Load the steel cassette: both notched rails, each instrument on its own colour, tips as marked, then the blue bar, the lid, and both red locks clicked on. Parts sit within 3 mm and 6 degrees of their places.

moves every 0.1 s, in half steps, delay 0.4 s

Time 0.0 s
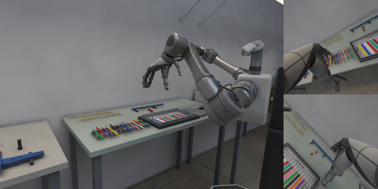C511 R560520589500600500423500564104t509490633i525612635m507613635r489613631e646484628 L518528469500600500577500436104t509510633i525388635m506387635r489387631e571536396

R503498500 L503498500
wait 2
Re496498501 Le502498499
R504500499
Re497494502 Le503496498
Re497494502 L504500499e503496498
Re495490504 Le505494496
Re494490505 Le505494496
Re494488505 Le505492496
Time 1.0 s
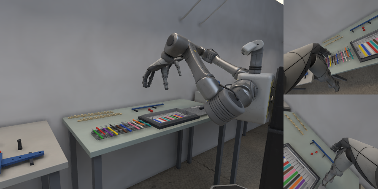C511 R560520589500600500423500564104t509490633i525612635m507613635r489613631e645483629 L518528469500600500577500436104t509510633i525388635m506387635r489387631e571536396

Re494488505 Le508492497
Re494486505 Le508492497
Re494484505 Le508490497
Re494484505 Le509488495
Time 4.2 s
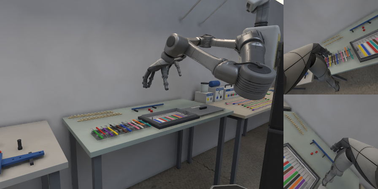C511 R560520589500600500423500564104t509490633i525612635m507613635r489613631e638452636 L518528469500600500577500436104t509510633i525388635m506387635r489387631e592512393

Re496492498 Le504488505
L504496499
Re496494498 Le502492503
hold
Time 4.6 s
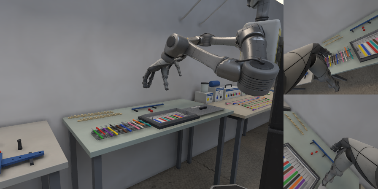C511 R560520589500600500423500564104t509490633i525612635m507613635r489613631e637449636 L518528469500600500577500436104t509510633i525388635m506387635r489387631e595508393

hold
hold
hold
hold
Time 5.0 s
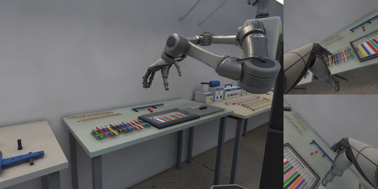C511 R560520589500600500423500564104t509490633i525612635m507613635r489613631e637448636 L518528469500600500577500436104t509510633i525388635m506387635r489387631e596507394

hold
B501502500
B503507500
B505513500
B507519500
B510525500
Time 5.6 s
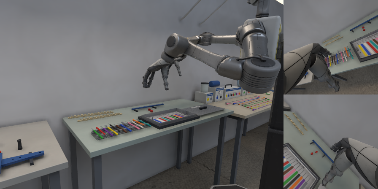C511 R560520589500600500423500564104t509490633i525612635m507613635r489613631e637447636 L518528469500600500577500436104t509510633i525388635m506387635r489387631e597506394

B512530500
B514535500
B515540499
B517545499
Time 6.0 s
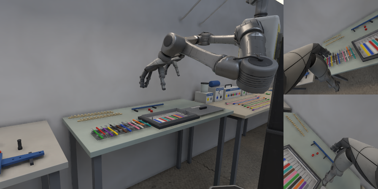C511 R554520586500600500423500564104t509490633i525612635m507613635r489613631e632448633 L513528466500600500577500436104t509510633i525388635m506387635r489387631e592506392

B519548500
L502498499 B521552500
B522556500
B523559499
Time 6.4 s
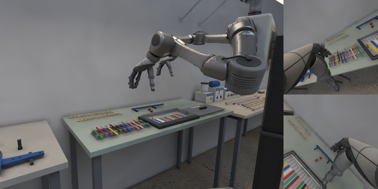C511 R540520579500600500424500564104t509490633i525612635m507613635r489613631e619448626 L498528458500600500576500435104t509510633i525388635m506387635r489387631e579506384

B524561500
R504496499 B525563500
B525565500
B526566499
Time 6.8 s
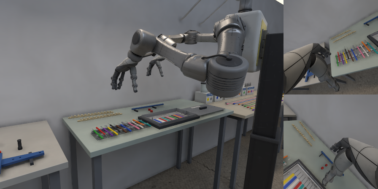C511 R519520568500600500424500564104t509490633i525612635m507613635r489613631e599447615 L477528447500600500576500436104t509510633i525388635m506387635r489387631e558506374

B526566499
B526566499
B526566500
B525564500
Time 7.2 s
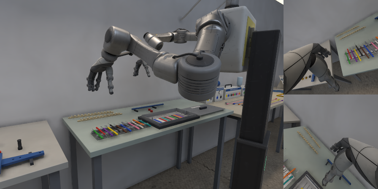C511 R495520554500600500424500565104t509490633i525612635m507613635r489613631e575447602 L452528434500600500576500435104t509510633i525388635m506387635r489387631e534506361

B524562500
B524561499
B523558499
B522555500
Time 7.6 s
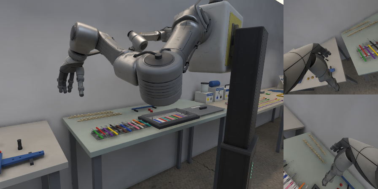C511 R469520540500600500424500565104t509490633i525612635m507613635r489613631e550447588 L426528420500600500576500435104t509510633i525388635m506387635r489387631e508506347

B520551500
B518547500
B516542499
B515538500
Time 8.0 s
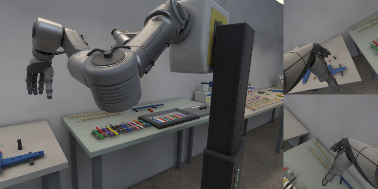C511 R446520528500600500424500565104t509490633i525612635m507613635r489613631e526447576 L403528408500600500576500435104t509510633i525388635m506387635r489387631e484506334

B513533500
B511528500
B509522499
B507517500
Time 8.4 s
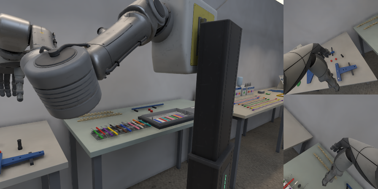C511 R428520518500600500424500565104t509490633i525612635m507613635r489613631e508447566 L385528398500600500576500435104t509510633i525388635m506387635r489387631e465506324

B504511500
B502506500
hold
hold
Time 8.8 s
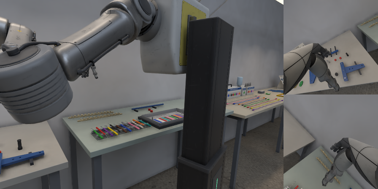C511 R417520513500600500424500565104t509490633i525612635m507613635r489613631e496447560 L374528393500600500576500435104t509510633i525388635m506387635r489387631e454506318

hold
hold
hold
hold
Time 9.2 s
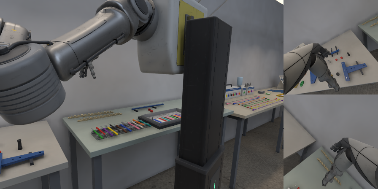C511 R416520512500600500424500565104t509490633i525612635m507613635r489613631e493447558 L373528392500600500576500435104t509510633i525388635m506387635r489387631e451506316

hold
hold
hold
hold
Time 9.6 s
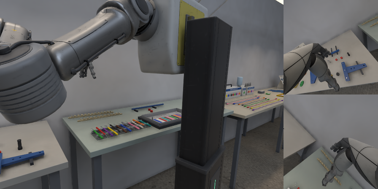C511 R416520512500600500424500565104t509490633i525612635m507613635r489613631e493447558 L373528392500600500576500435104t509510633i525388635m506387635r489387631e451506317

hold
hold
hold
Rm500499500r500499500 L508494517
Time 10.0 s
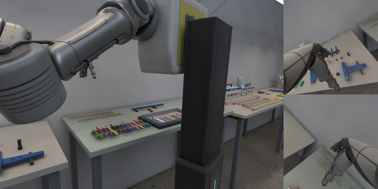C511 R416520512500600500424500565104t509490633i525612635m507613635r489613631e493447558 L373528392500600500576500435104t509510633i525388635m506387635r489387631e451506317

Rt501504501i500496501m500496500r500496500 L514492537
Rt501507501i500493501m500493500r500493500 L522488567
Rt502510500i500490500m500490500r500491500 L529484592
Rt502510500i500490499m500489500r500490500 L534480608
Rt502510500i500491499m500489500r500489500 L534480611
Rt502509500i500491500m500490500r500489500 L535480610
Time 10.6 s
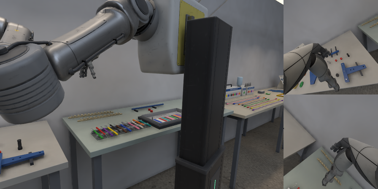C511 R416520512500600500424500565104t509491633i525611635m507611635r489611631e493447558 L374528395500600500576500435104t509510633i525388635m506387635r489387631e449506318

Rt502510500i500490500m500490500r500489500 L535480610e421514580
Rt502510500i500489500m500489500r500489500 L535478610e422516592
Rt502510500i500489500m500489500r500489500 L533480604e430516596
Rt502510500i500490500m500489500r500490500 L528484580
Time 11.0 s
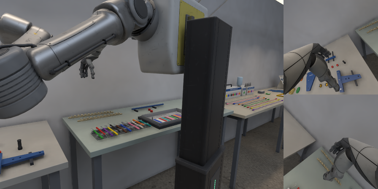C511 R416520512500600500424500565078t511504634i525597635m506598635r489599631e493447558 L379525416500600499576500435104t509510633i525388635m506387635r489387631e436507326

Rt501509500i500490500m500489500r500490500 L519490554
Rt501509500i500495500m500495500r500495500 L511494524
Rt500502500i500495500m500495500r500495500
Rt500503500
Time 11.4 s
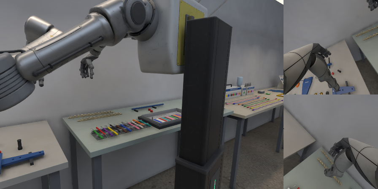C511 R416520512500600500424500565052t513516634i525584635m506584635r489584631e493447558 L385521438500600499576500435104t509510633i525388635m506387635r489387631e420510344

Rt500503500m500498500
Rt501516496i499492498m500496498
Rt500501500i500499500m500500499
R504498502m500501501 L504496502
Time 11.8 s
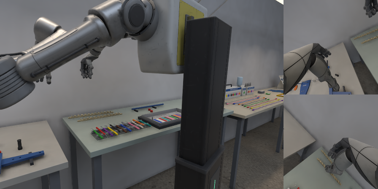C511 R416520512500600500424500565033t515526634i525575635m506575635r489575631e493447558 L387520445500600500576500435104t509510633i525388635m506387635r489387631e415511351

R507498502i501504501m500502501 L506496501
Rt500498501 L506496501
hold
hold
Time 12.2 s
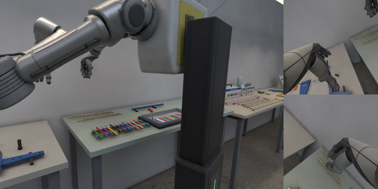C511 R416520512500600500424500565019t516535632i524569634m506571634r489573631e493447558 L387520445500600500576500435104t509510633i525388635m506387635r489387631e415511351

hold
R503498498
R507504489493502501500
R510514474480506500500e504514505
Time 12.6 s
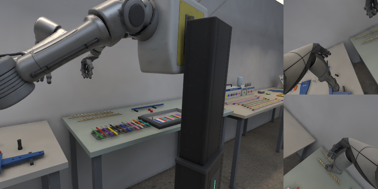C511 R416520512500600500424500565028t515529634i525573635m506573635r489573631e493447558 L388520445500600500576500435104t509510633i525388635m506387635r489387631e415511351

R514524456464512500500e506528508
R515530435450518501500e506538508
R520530415436526500500e510546510
R520524400421536496500e513552513
R520512390407546492500e518564514 Le498498501
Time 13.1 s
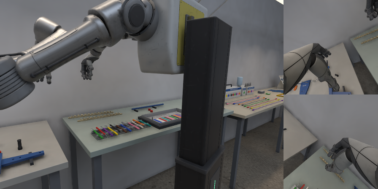C511 R417522508500600491426506567028t515529634i525573635m506573635r489573631e494448558 L388520445500600500576500435104t509510633i525388635m506387635r489387631e415511351

R516496385394558485500e523578513
R507470390383570478500e532584515
R495454407374580467500e536590513
R476434435366588456500e540596509
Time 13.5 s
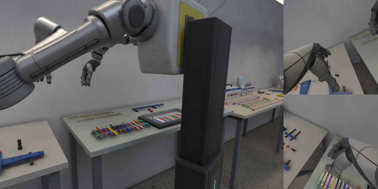C511 R420528488495584446441541570028t515529635i525573635m506573635r489573631e495456560 L388520445500600500576500435104t509510633i525388635m506387635r489387631e415511351

R451418473361594449500e542596505
R426402515358596449500e537586499
R409398559356596450500e535576496
R404412601356594450500
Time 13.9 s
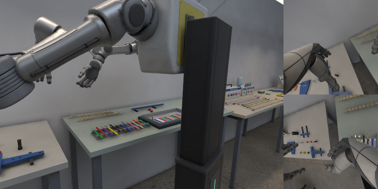C511 R419519466466524409484594531028t515529635i525573635m506573635r489573631e501472563 L388520445500600500576500435104t509510633i525388635m506387635r489387631e415510351

R411444636356592450500
R425480663355592452500
R444520681352592454500e529570482
R469560687354592457500e530570479
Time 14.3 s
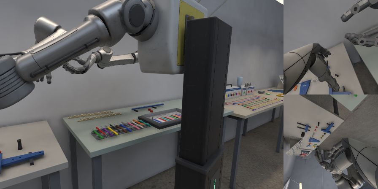C511 R400498473413475457509576436028t515529635i525573635m506573635r489573631e507486564 L388520445500600500576500435104t509510633i525388635m506387635r489387631e415510351

R497594681361592462500e528566478
R522618666369594466500e525558480
R544634643381594469500e522552480
R563642618394594472500e521546478
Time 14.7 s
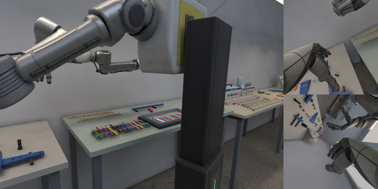C511 R384498509406508533466489407028t515529635i525573635m506573635r489573631e512497562 L388520445500600500576500435104t509510633i525388635m506387635r489387631e415510351

R579640593406590475500e520540480
R589632570420586476500e518534484
R592622549433580476500e516530485
R590604533446572477500e510526484
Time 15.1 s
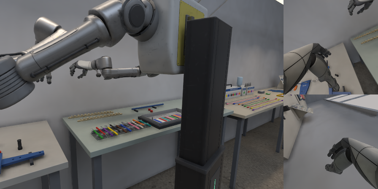C511 R390525542446570547416449480028t515529635i525573635m506573635r489573631e519509559 L388520446500600500576500435104t509510633i525388635m506387635r489387631e415511351

R582586520457562478500e507520487
R571570510468552482500e504516489
R558552505478540485500e503512490
R542534502484528487500e499508493
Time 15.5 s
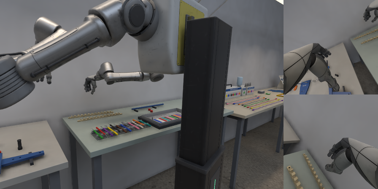C511 R409553555481596520420473554028t515529635i525573635m506573635r489573631e524516556 L388520446500600500576500435104t509510633i525388635m506387635r489387631e415510351

R527518502491516492500e496502495
R513506500
hold
hold
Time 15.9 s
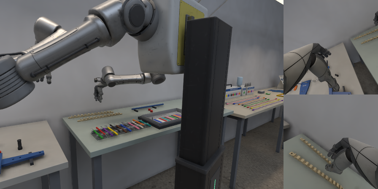C511 R422567556497600502441496581028t515529635i525573635m506573635r489573631e527520554 L388520445500600500576500435104t509510633i525388635m506387635r489387631e415510351

hold
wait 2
R503498498
hold
hold
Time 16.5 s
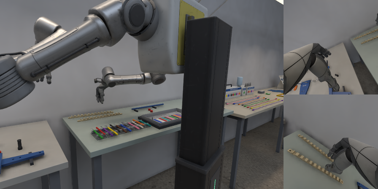C511 R424569556500600500445500583028t515529635i525573635m506573635r489573631e527521553 L388520445500600500576500435104t509510633i525388635m506387635r489387631e415510351

hold
R503512500
R503528500
R503546500
R503556500
R503562500
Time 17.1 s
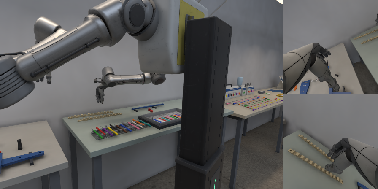C511 R424569556500600500445500583028t515529635i525573635m506573635r489573631e527521553 L388520445500600500576500435104t509510633i525388635m506387635r489387631e415510351

R504560499e495514484
R504548499
R503534500
R503520500
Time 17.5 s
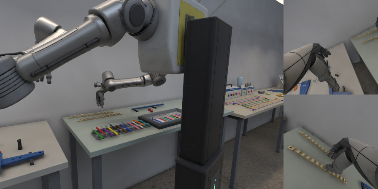C511 R424577556500600500445500583028t515529635i525573635m506573635r489573631e527524551 L388520445500600500576500435104t509510633i525388635m506387635r489387631e415510351

hold
hold
R502498499
hold
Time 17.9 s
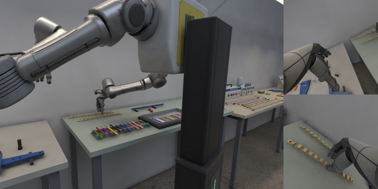C511 R424588556500600500445500583028t515529635i525573635m506573635r489573631e527527548 L388520445500600500576500435104t509510633i525388635m506387635r489387631e415510351

hold
R503512500
R504524499
R506532501
R504530502
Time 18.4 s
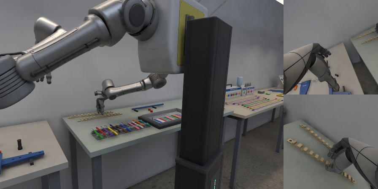C511 R424589556500600500445500583028t515529635i525573635m506573635r489573631e527527547 L388520445500600500576500435104t509510633i525388635m506387635r489387631e415510351

R503518500
hold
R503498500
Rt500503500i500499500m500499500r500498500
